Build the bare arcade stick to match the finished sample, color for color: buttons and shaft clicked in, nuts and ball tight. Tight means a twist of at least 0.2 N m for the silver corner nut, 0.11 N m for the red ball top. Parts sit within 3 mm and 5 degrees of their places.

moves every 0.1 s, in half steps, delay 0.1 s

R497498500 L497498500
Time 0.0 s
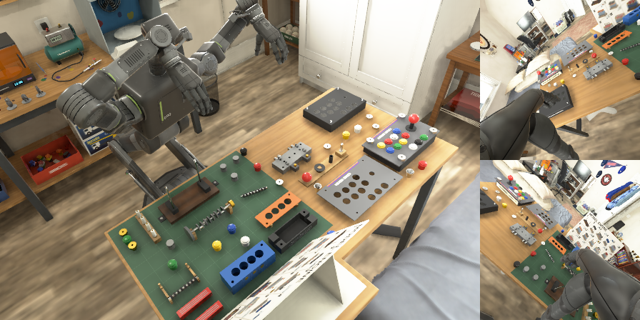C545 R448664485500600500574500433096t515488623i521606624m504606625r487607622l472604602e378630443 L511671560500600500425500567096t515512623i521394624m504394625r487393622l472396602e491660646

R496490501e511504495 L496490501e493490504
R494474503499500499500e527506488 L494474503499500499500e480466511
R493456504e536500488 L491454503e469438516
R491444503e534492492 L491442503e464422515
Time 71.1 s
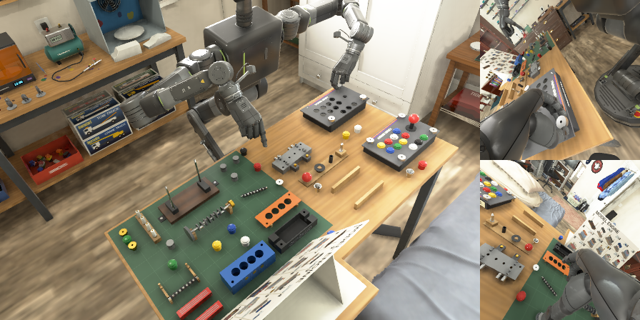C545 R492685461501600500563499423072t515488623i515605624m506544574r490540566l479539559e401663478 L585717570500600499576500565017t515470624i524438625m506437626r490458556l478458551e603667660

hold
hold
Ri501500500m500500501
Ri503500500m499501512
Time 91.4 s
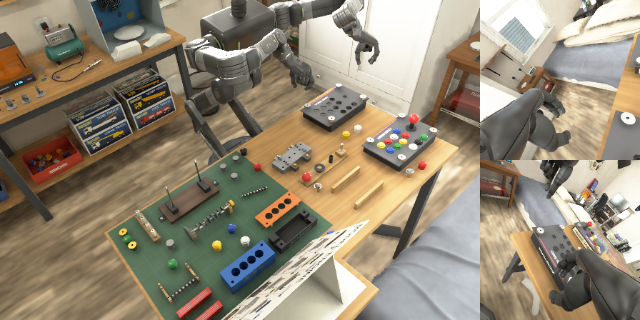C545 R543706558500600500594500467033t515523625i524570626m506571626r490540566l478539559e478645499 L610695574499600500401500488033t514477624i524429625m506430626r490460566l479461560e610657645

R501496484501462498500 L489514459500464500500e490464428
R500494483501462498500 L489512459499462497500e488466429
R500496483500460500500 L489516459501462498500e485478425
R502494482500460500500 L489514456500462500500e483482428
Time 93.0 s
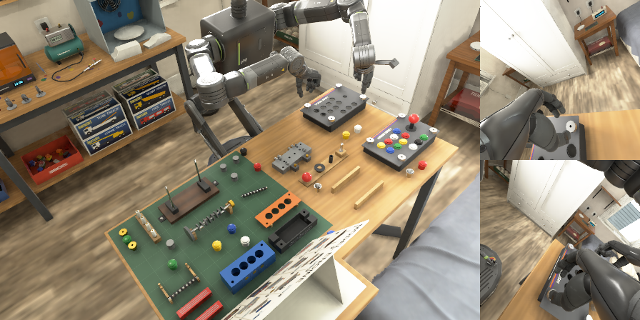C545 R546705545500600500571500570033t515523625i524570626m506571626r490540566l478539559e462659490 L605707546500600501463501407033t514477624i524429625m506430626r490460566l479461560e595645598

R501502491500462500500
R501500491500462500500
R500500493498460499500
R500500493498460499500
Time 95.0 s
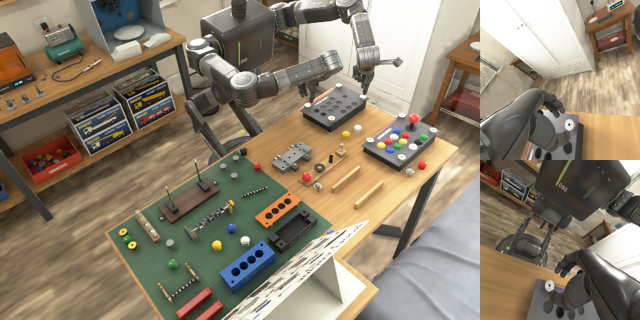C545 R547707539500600501458499591033t515523625i524570626m506571626r490540566l478539559e488667501 L605707545500600500473500404033t514477624i524429625m506430626r490460566l479461560e594645596

R499510502497502501500 L498508503e498500496
R499522502 L496520507499500502500e499500497
R499530502 L496528507e496496495
R498532499 L497532505e495500489
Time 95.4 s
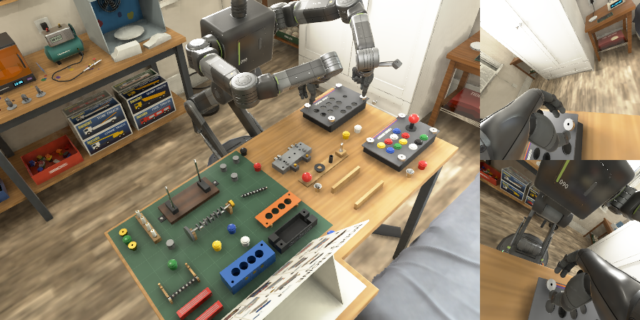C545 R548710539499600500459500591033t515523625i524570626m506571626r490540566l478539559e488668501 L604710546500600500473500404033t514477624i524429625m506430626r490460566l479461560e594645596

R498528499 L497528501e493502488
R497522501 L497522501e493502488
R499514502 L497512501
R497508501 L499506502
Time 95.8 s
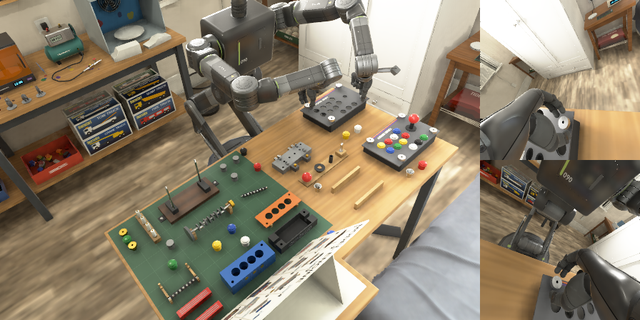C545 R548715539499600500459500591033t515523625i524570626m506571626r490540566l478539559e487671501 L604716546499600500473500404033t514477624i524429625m506430626r490460566l479461560e593645595

hold
R497500501 L499500502
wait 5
L499496502
hold
hold
hold
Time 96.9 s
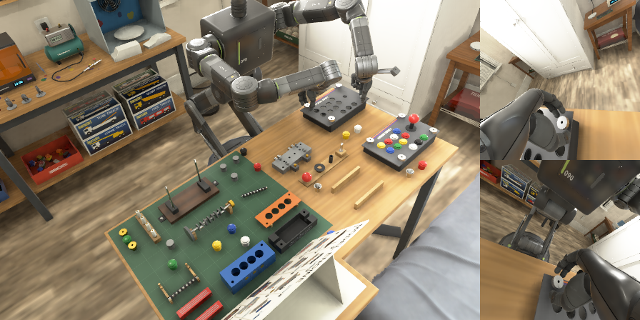C545 R548716539499600500459500591033t515523625i524570626m506571626r490540566l478539559e487672501 L605716546499600500473499404033t514477624i524429625m506430626r490460566l479461560e593645595

Rt500506500i500494500m500494500 Lt501495500i500505500m500506500
hold
Rt500506500i500494500m500493500 Lt500495500i500506500m500506500
Rt500505500i500494500m500493500 Lt500496500i500506500m500506500
Rt500505500i500494500m500498499 Lt500501500i500506500m500506500
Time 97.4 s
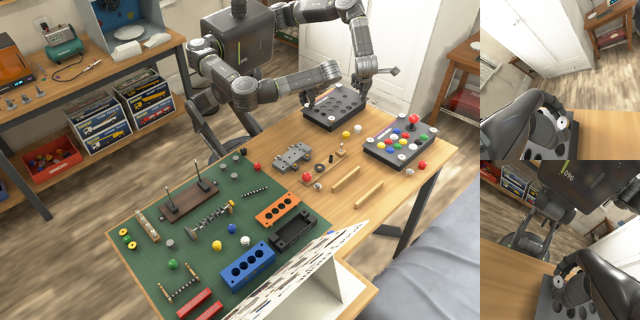C545 R548716539499600500459500591021t515529625i524564626m506565626r490540566l478539559e487671501 L605716546499600500473499404022t515473624i524435626m506436626r490460566l479461560e593645595

Rt500503499i499498499m500496498 Li500506500m500501500
Rt501510497i499496498m500494497r500500498l501500499 L497498501t500496499i499502499m500503498
Rt501513496i499495498m500492497r500500497l501501497 Lt501489498i499504498m500506497r500500498l500499498
Ri499494498r500500497 Lt501486497i499506498m500507497r500500497l501500497
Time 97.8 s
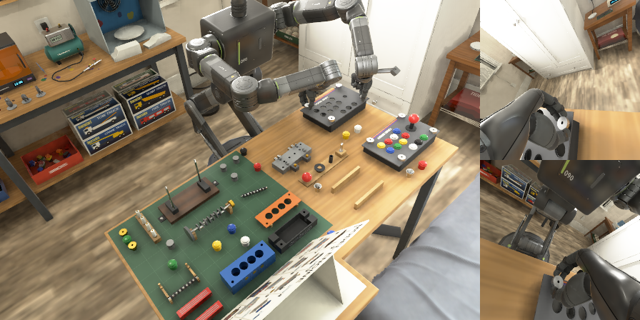C545 R548717539499600500459500591018t516530625i524563625m507564626r490540565l479539558e487672501 L605716546499600500473500404019t515473624i524439626m506439626r490460566l479461560e593645595

Ri499493498m499491497r500500497l501500497 Li499506498l501500497
R497498501498524499500r500500497l500500498 L497496501500524500500m500507497r500500497l501499497
R497498501498566499500r500500497l500500498 L497496501500566500500r500500497l501500497
R498498499500598500500e419502455 L497496501500600500500l500500498e509466533
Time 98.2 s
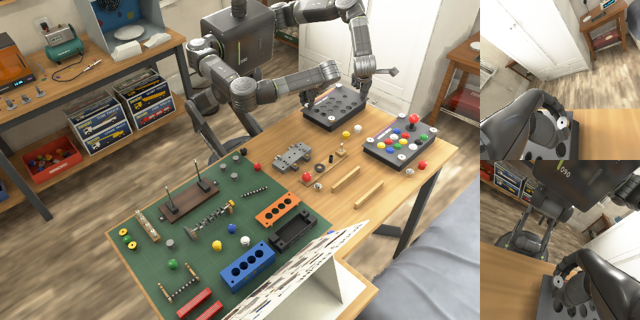C545 R548717539499600499469501595017t516531624i524562625m506563626r490540561l479540555e486672501 L605716546499600500463499407017t516472624i524439625m506439625r490460562l479460556e593644595

R498498499501612498500t501514496i498493498r500501497l500501498 L497496501501612498500t500487496i499507498r500499497l500500498
R498498499501612498500t501515495i498492497m500491496l500501498 L497496501501610498500t500486496m499508497l500500498
R498498499501612498500t501517494i498491497m500490496r500501498l500501498e416474470 L497498501500610500500t499484495i498509497r500499497l500499498
R500496500501606498500r500501498l500501498e434448480 L496498502500604500500m500509496l500499498e534502578
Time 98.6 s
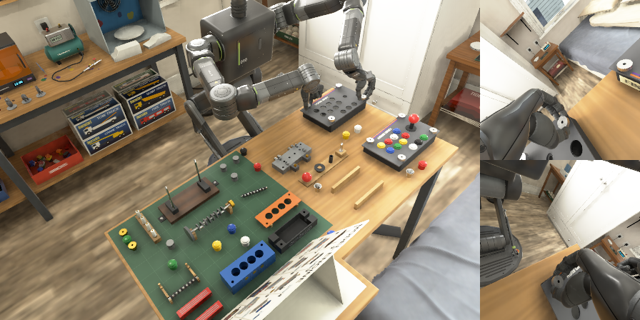C545 R547717539499600499543501590016t516531624i524562625m506563626r490541558l478541552e470671492 L605716546500600501409500459017t516471624i524439625m506439625r490459559l479460553e597638605

R500496500499594497500t500516495 L496496502500592500500r500499498
R500496500499584497500r499501499 L496498502500582500500l500499499
R498496499500582500500e488474499 L496498502499582502500
R498498499500584500500e502494501 L496498502499582502500i498510497m499510496r500499499l500499499
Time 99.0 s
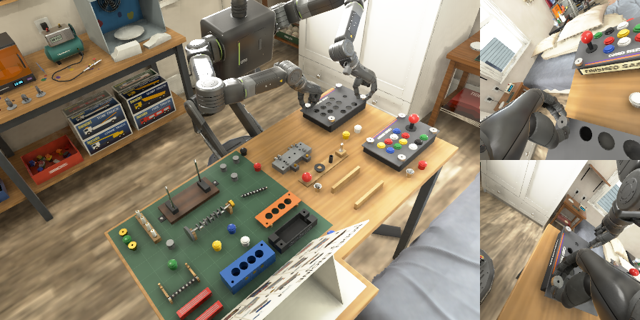C545 R548717539499600500589501545017t516531624i524562625m506563626r490542556l478542551e459661489 L605716546500600501403500523017t516470624i524438626m507438626r490458556l478459551e603639620

R498498499500586500500 L496498502499582502500e525536584
R498496499498592499500 L496498502500590500500
R498498499498598499500 L498498503499598502500
R499496497498594499500 L498498503499592502500e505518561
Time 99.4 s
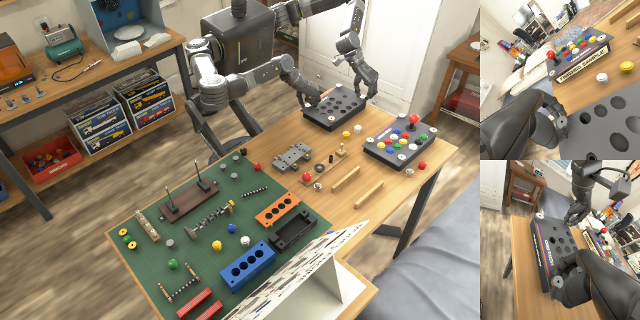C545 R548717539499600500599501486017t516531624i524562625m506563626r490542556l478542551e462660490 L604716546501600501434500575016t516470624i524438626m506438626r490457556l478458551e607644636

R499496497500584500500 L498498503499580502500
R497496498500574500500 L498498503500572500500
R497498498498572499500 L499498502499570502500t498486496
R497498498497570501500e565498532 L497496501499570502500e509548511
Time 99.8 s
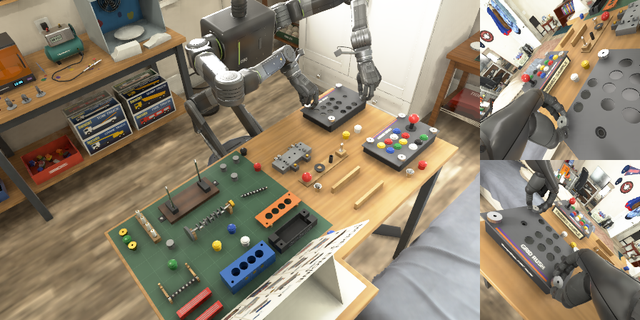C545 R548717539500600501575501434017t516530624i524562625m506562626r490542556l478542551e475660495 L604716546501600501485499599016t516470624i524438626m506438626r490457556l478458551e608647645

R497496498499570502500e563486535 L499498502499568502500e511568502
R497498498501576503500e560460543 L499498502501574503500e512576489
R497498498502584501500e562432554 L499498502502584501500e507576468
R496498499499594502500e562418566 L501498503502594501500
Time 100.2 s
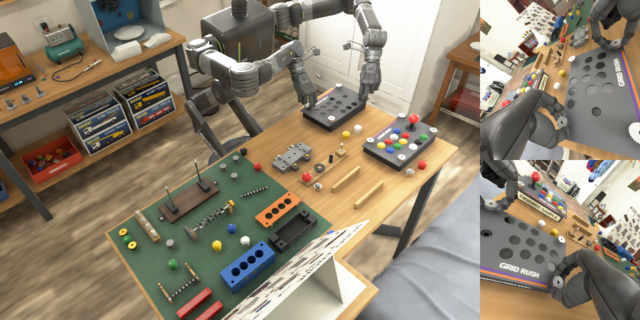C545 R548717539500600501533501405017t515530624i524561625m506562626r490542556l478542551e487657502 L604716546501600500536500593017t515470624i524439626m506438626r490457556l478458551e610658645

R497496498499604502500e558454561 L501498503502602501500
R497496498500606500500e548516540 L499498502501604503500
R496498499502582501500 L499498502501582503500
R496498499502556501500t502518494i499494498r500501499 L499496502502554501500
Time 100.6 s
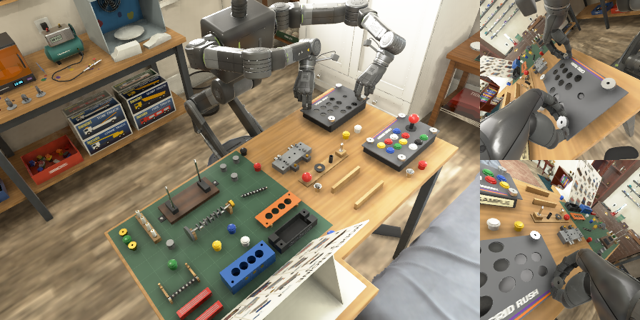C545 R548717539501600500465500407017t514529624i524560625m506562626r490542556l478542551e499650512 L604716546500600499587500549017t515470624i524439626m506438626r490457556l478458551e610666631

R494496501502540501500 L499496502503538499500
R496496502502536501500 L499498502502534501500
R496498502502534501500e509472518 L499498502502534501500
R495498504502534501500e515398553 L497496501500534500500t499487496i499508497m500509496
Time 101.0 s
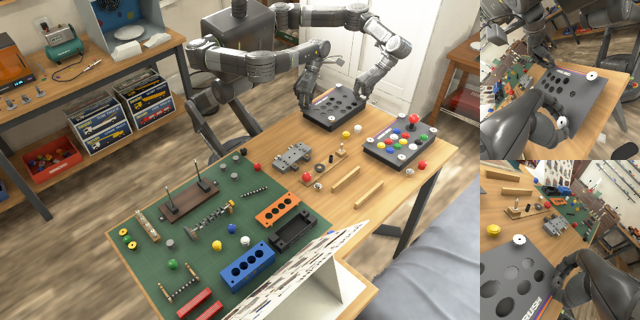C545 R548717539501600500439500421017t514530624i524561625m506562626r490543556l478542551e502654514 L604716546500600499598501522017t515470624i524439626m506438626r490457556l478458551e608667622

R497496501500528500500e511382566 L497496501501526498500t500485495i499509497m500510496e492498476
L499496502501514498500
Rt501516495i499494498m500493497
Rt501513497i499496499m500494498 L497496501
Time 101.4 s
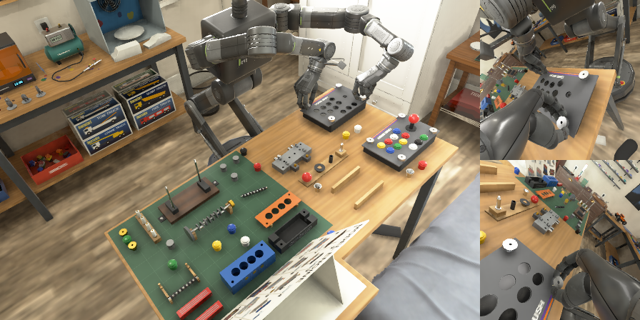C545 R548717539500600499428500431017t515530624i524561625m506562626r490543556l478542551e504637524 L604716546500600499600500506016t514470624i524439625m506438626r490457556l478458551e607667617

hold
Rt501515496i499495499 Lt500487496i499506498m500509496
Rt501510497i499497499m500495498 Lt500493498i499503499m500506498
Rt500503499i500499499m500498499 Lt500498500i500501500m500502500
Rt500499500i500501500m500501500 L499498502t500501500i500499500m500499500
Rt500499500i500501500m500501500 Lt500501500i500499500m500499500
Rt500498500i500502500m500502500e500510493 Lt500501500i500498500m500498500
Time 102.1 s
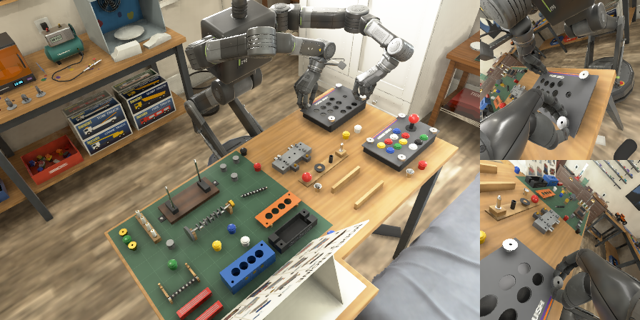C545 R548717539500600500428500431019t515528625i524562625m506563626r490543556l478542551e504637524 L604716546500600500600500507019t514472624i525438626m506437626r490457556l478458551e607667617

Rt500498500i500503500m500503500 L497498501t500502500i500498500m500498500
Rt500496500i500505500m500506500r500499502l500499501 Lt500504500i500494500m500494499r500501502l500501501
Rt500498500m500504499r500499504l500499504 Lt501502500r500501504l500501503
Ri500503500r500498507l500499503 Li499496500m500497499r500502507l501502506
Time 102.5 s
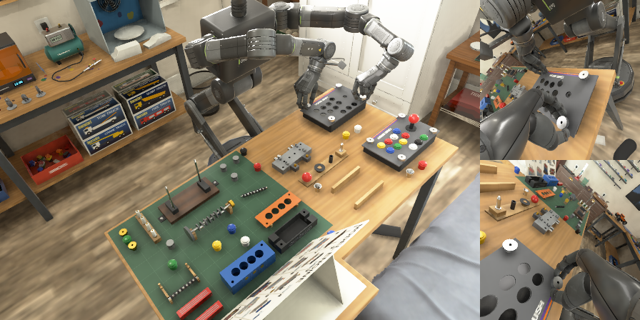C545 R548716539500600500428500431026t515526625i524566625m506567626r490542556l478541551e504639523 L604716546500600500600500507025t514474624i525435626m506434626r490458556l478459551e607666617

Rl501499505 Li499499500r500501506l501500504
Rr500500504 Ll500500502
Rr500500502l500500503 Lr500500502l500500502
R496500499500490500500r500500502l500500502e498510492 L497498501500490500500r500500502
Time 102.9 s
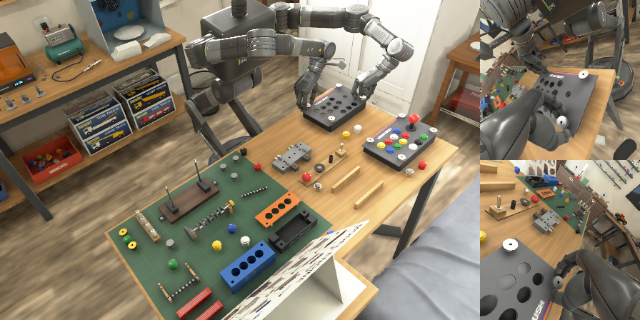C545 R548717539500600500428500431029t514524625i524569625m506569625r490540563l478540556e504639523 L604716546500600500600500507029t515475624i524431626m506431625r490459563l478460556e607667617

R496500499500452500500r500500502e488532468 L497498501500452500500r500500502
R497500501500412500500r500500502e476556446 L497498501500412500500l500500502
R499496502501392498500l501500501e463542441 L499496502498390499500
R497496501501390498500 L496496502498388499500r500500501
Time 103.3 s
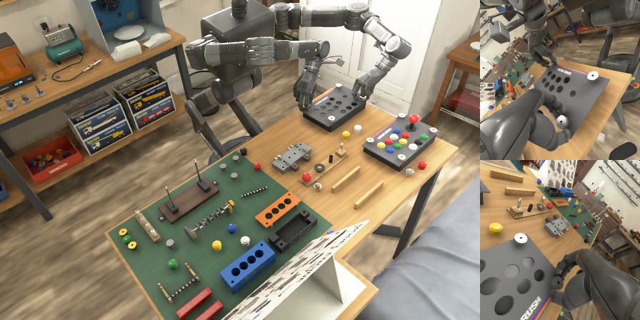C545 R548717539500600500453500412029t514524625i524569625m506569625r490541566l478540558e501644517 L605717546500600500593499536029t515475624i524431626m506431625r490460565l478460558e609667625

R497496501498396499500l500499501 L496494499497394501500l501501501e504480587
R496500499498404499500 L496496499497402501500e499468569
R498500499500410500500e442498456 L498496499497408501500
R498498499500416500500 L496496499497416501500
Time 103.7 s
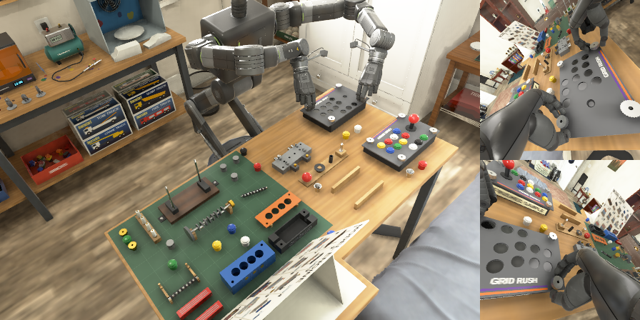C545 R548717539500600500524500403029t514524625i524569625m506569625r490540566l478539560e491644508 L605717546501600501544499590029t515475624i524431626m506431625r490460566l479461560e610663643

R497498501501422498500l501500500 L496496499499422502500
R497498501501424498500 L496498499500424500500e498476503
R497498501500424500500 L497498501500422500500
R498498499500422500500e434502470 L497496501500420500500e500480476
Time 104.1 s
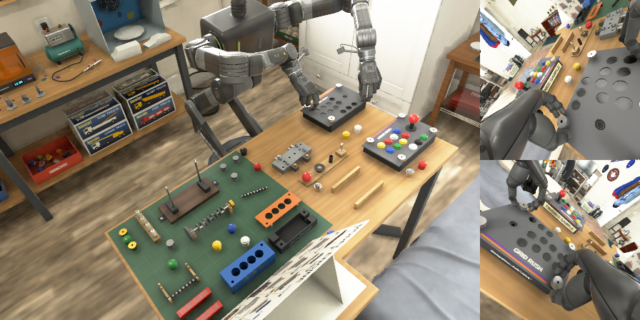C545 R548717539500600501573501432029t514524625i524569625m506569625r490540566l479539560e478645499 L604717546500600500488500599029t515475624i524431626m506431625r490460566l479461560e610657647

R497498498502416501500 L498496499500414500500
R497498498503410499500 L498496499500410500500
R496498499503414499500e448500484 L498496499500412500500e495484432
R497498501501422498500 L498496499501420498500
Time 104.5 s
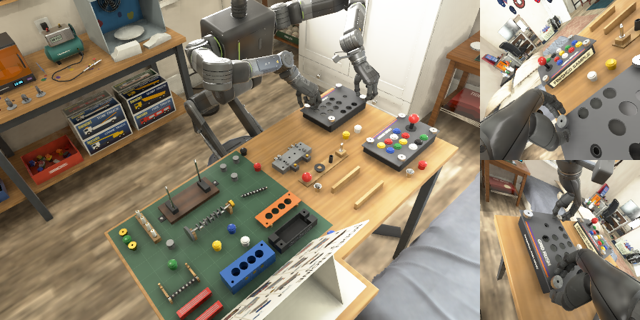C545 R548717539499600500599501484029t514524625i524569625m506569625r490540566l479539560e465646493 L604717546500600500436500576029t515475624i524431626m506431625r490460566l479461560e610654641

R500496500501430498500 L497496501501426498500
R501498498501432498500 L497500501501430498500
R501496498501432498500e495552487 L499500502500432500500
R499498502501432498500e501586484 L497498501502432501500e486496435
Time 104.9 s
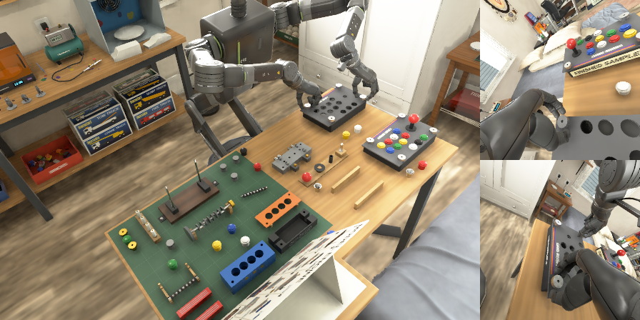C545 R548717539499600500594501535029t514524625i524569625m506569625r490540566l479539560e460646492 L604716546500600500406500533029t515475624i524431626m506431625r490460566l479461560e608652627

R497498501500430500500e512604489 L497496501502430501500
R497498501500416500500e533596501 L498496499502418501500
R497498501500402500500 L497498501502404501500e467482420
R499500502500392500500 L499500502503392499500e456466415
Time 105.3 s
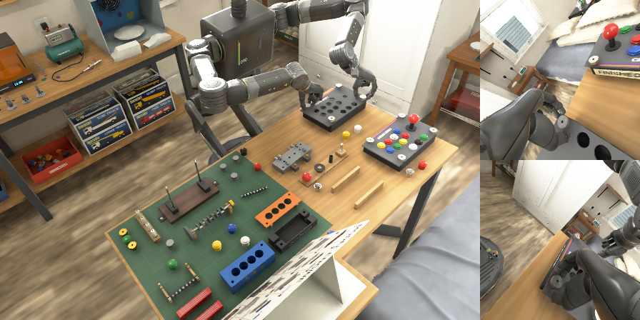C545 R548717539499600500565501576029t514524625i524569625m506569625r490540566l479539560e463664490 L604716546499600500402499482029t515475624i524431626m506431625r490460566l479461560e605652615

R499498502498388499500 L499496502501388498500e452460422
R498500503498386499500 L499496502501388498500e458484433
R499498502500388500500e595496549 L499496502500390500500e463494444
R501496503499422502500 L499496502500422500500
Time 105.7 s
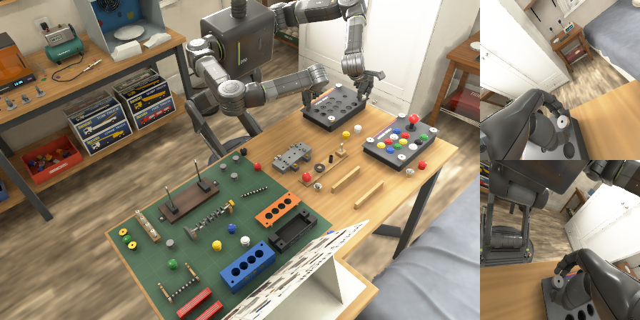C545 R547717539500600500493500600029t514524625i524569625m506569625r490540566l479539560e479670496 L604717546500600500442500419029t515475624i524431626m506431625r490460566l479461560e596646599

R499498502497464501500
L496498502500494500500
hold
R498498499
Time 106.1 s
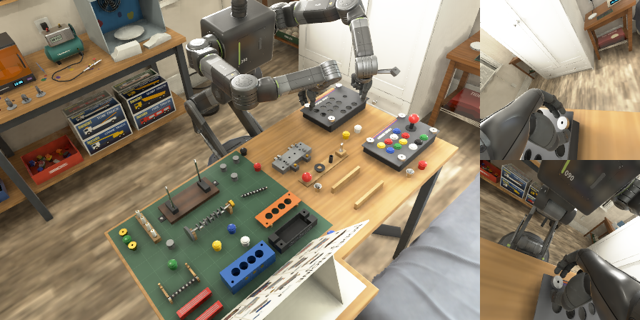C545 R548717539500600500459500591029t514524625i524569625m506569625r490540566l479539560e487669501 L604716546499600500473500404029t515475624i524431626m506431625r490460566l479461560e594646595

Rt501505500i500496500m500496500 Lt500496500i500505500m500504500
Rt501506500m500495500 Li500506500m500505500
R499498502500500500500t500506500i500495500m500495500 Lt500496500i500506500m500505500
Rt500505500i500495500m500495500 Lt500501500i500506500m500505500
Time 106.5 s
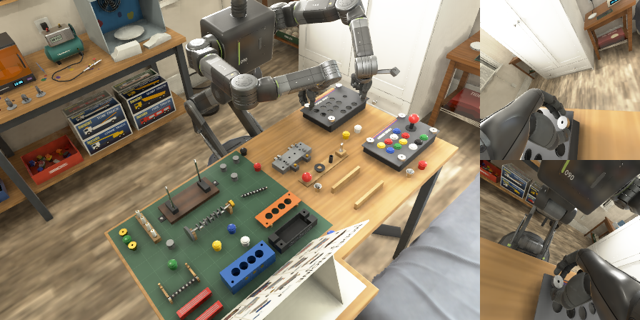C545 R548717539500600499459501591023t515528625i524566625m506566625r490540566l479539560e487669501 L604717546499600500473500404023t515473624i524435626m506434625r490460566l479461560e594646595

Rt500500499i499495500m499500500 Li500506500m500505500
R497498501t500506498i499498499m500498499r500500499 Li500501499m500505500
Rt501513496i499496498m500495497r500500497l500500498 Lm500502500
Rt501515496m500494498 Lt501493499i499506499m500501499r500500499l500500499
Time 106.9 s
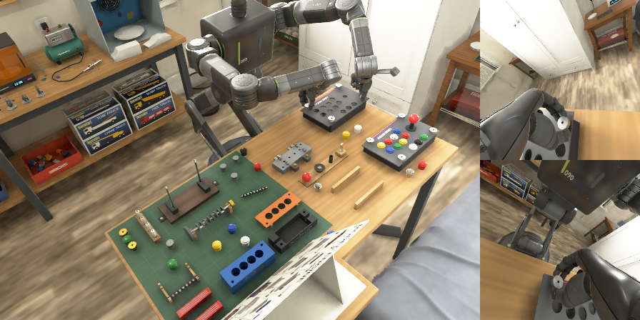C545 R548717539500600499459500591019t515529624i524563626m506564625r490540566l479539560e487669501 L604716546499600500473500404020t515474624i524439626m506439626r490460566l479461560e594646595

Rt501512497r500500497l501500497 Lt501487497i499509498m500504497r500500497l500500497
Ri499495499r500500497 Lt501487497i499509498m500506497l501500497
R497498501500516500500t501512497r500500497l501501497 L498498499500516500500i498509497r500500497
R497498501500556500500r500500497e457500474 L498498499500556500500i498509497r500500497l501499497e503478514
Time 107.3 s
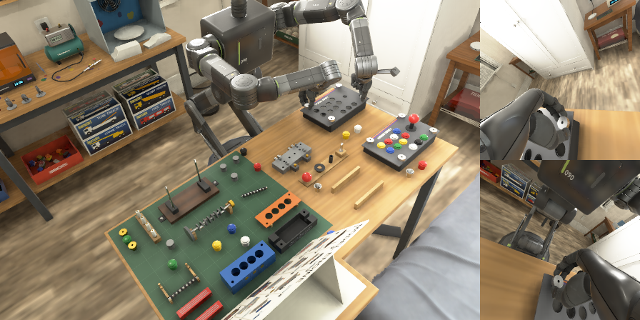C545 R548717539500600500459500591017t515531624i524563625m506564625r490540562l479539556e487669501 L604717546499600500473500404017t515472624i524440626m506440625r490460564l479461557e594646595

R497498501500594500500t501513496r500500497l500500498 L497496501498594499500t501487497i498510497m500506498
R497498501500610500500i499494498l500500498e411490457 L497496501498610499500t502486496m500507497r500500497l500500498
R499498502500612500500t501514496m500493497r500501497l500500498 L497496501500614500500t502484495i498511496r500500497l500500498
R499498502500610500500t501515495i498493498l500501498 L497498501500612500500t502483495i498512496m500508497l500500498e522476563
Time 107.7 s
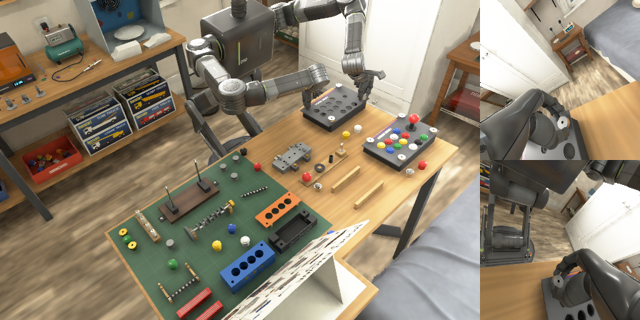C545 R548717539499600499513501599017t515531624i524563625m506564625r490540559l479540553e475668494 L605717546500600500427500432017t515472624i524440626m506440625r491460561l479460554e596641601

R500498500501606498500t501516495m500492497e431446480 L497498501500606500500r499499497l500499498
R500496500499592497500r500501499l500501499 L496496499500592500500
R500496500501580498500i499492498l500501499 L496498499500580500500e529516568
R500498500501574498500 L496498499500576500500t501484496i497513496r500499499l500499499
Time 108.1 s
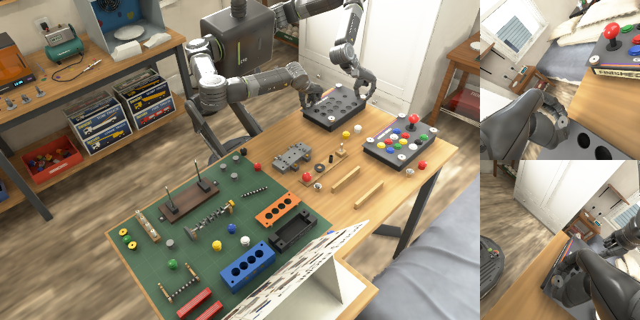C545 R547717539499600499575501566017t515531624i524564625m507564625r490541557l479541551e461658490 L605716546500600501400500497016t515471624i525439626m507439625r490459557l479460552e601637615

R500498500500574500500r499501499e498470503 L494498501500574500500
R500498500500572500500e507510500 L494498501499574502500
R500498500500574500500e516530498 L494498501499576502500t503485495i496513495r500498499
R499498497500584500500 L494498501499584502500e518536577
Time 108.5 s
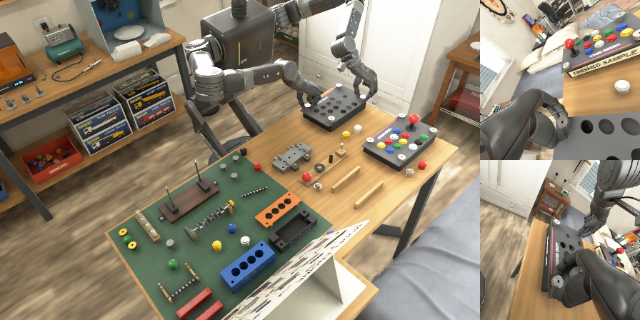C545 R547717539499600500598501521017t515531624i524563625m507563625r490542556l478541551e460653490 L605717546500600501412500547016t514471624i525440626m507439625r490458556l478459551e605640629

R499498497498594499500 L493498503500592500500
R501498498498592499500 L495498504500590500500
R499496497498584499500 L495498504499582502500
R499498497499578502500 L495498504499578502500
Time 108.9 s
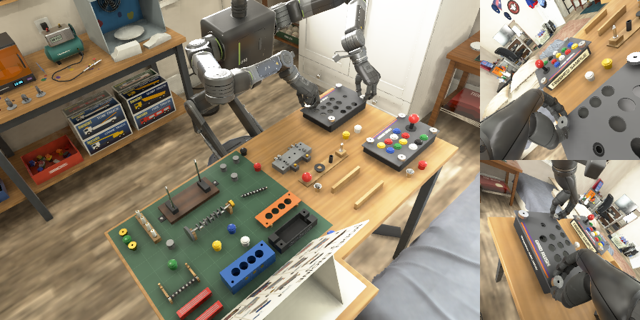C545 R548717539500600501593501462017t515530624i524562625m507563625r490542556l478541551e468656492 L605716546501600501454499589017t516471624i524439626m507439626r490457556l478459551e608646642

R499498497499576502500e570494532 L495498504499574502500
R498498499499574502500 L496498502500572500500e509552508
R497496498499574502500 L496498502500574500500e512572501
R497498498499580502500e565490544 L497498505500578500500e510578485
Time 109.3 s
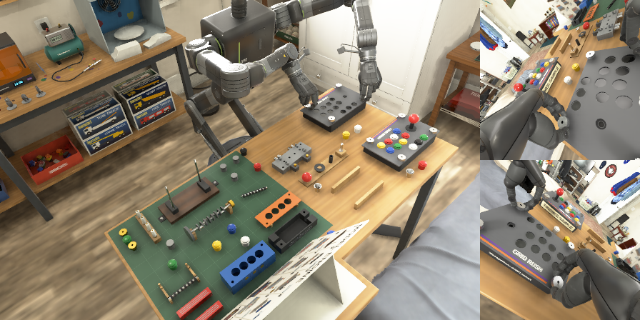C545 R548717539501600501561501421017t515530624i524562625m507563625r490542556l478541551e482655498 L605716546501600500505500600017t516471624i524439626m507439625r490457556l478459551e609652646

R497498498499590502500e567456557 L497498505502588501500e506574466
R497498498498598503500e565440565 L497498505502596501500
R497496498499606502500e557472558 L497498505501606503500
R497496498501602503500e544524535 L498498503502602501500
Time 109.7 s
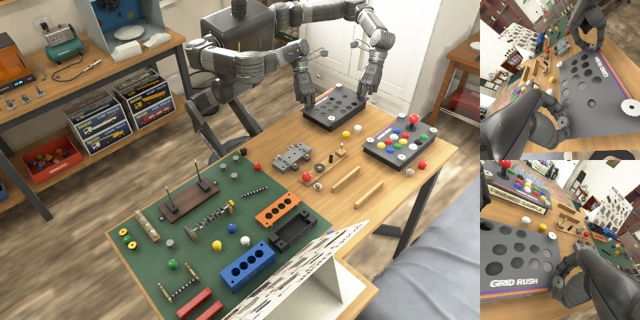C545 R548717539501600501505501400017t515530624i524561625m507563625r490542556l478541551e494648509 L604716546501600500560499580017t516471624i524439626m507439626r490457556l478459551e611666639

R497498498501578503500 L498498503502578501500
R496498499501552503500t504518494i499495498m499494497r500501500 L498498503502552501500
R496496499499540502500 L499496504502540501500t501486497m499507498
R494498501501538503500e511500512 L499498504501538498500t501485496m499508497
